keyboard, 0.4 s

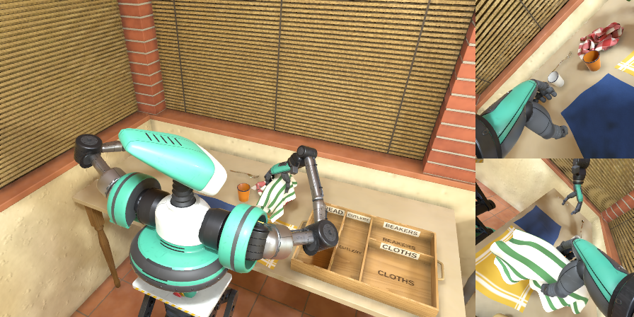R 161 863 1123, -1 100 1, -90 -1 43, 64, tips 17 5 124, 21 85 125, 4 84 125, -13 84 121, -28 82 109. L -231 918 1307, 1 100 0, -57 1 -82, 69, tips 15 -5 124, 21 -89 125, 4 -89 125, -13 -90 122, -28 -92 108. Base. Camera 1915, -1 54 84, 100 1 0

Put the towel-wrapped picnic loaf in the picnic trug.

R> x15 B -3 -28 0.0
